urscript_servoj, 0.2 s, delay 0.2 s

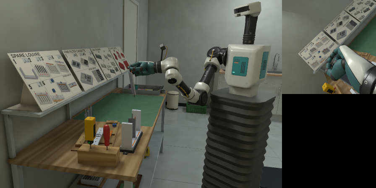R joints 40 -5 87 -64 -68 126, 633 -340 440, 94 -28 -21, -28 -96 2, 0, tips 18 35 107, 20 51 107, 7 45 62, -10 43 56, -22 42 51. Torso joints 448. Base. Camera 1362 501 580, -68 -69 -23, -72 70 2
servoj([0.6988, -0.0786, 1.5115, -1.1196, -1.1920, 2.2036])
rq_move(255)
set_thumb([0.018, 0.035, 0.107])
set_index([0.020, 0.051, 0.107])
set_middle([0.007, 0.045, 0.062])
set_ring([-0.010, 0.043, 0.056])
set_little([-0.022, 0.042, 0.051])
set_torso([0.448])
set_base([0.000, 0.000, 0.0000])

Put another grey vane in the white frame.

servoj([0.6945, -0.0771, 1.5141, -1.1209, -1.1878, 2.2110])
set_thumb([0.018, 0.040, 0.105])
set_index([0.020, 0.047, 0.105])
set_middle([0.007, 0.045, 0.063])
set_ring([-0.010, 0.043, 0.055])
set_little([-0.021, 0.042, 0.051])
set_torso([0.407])
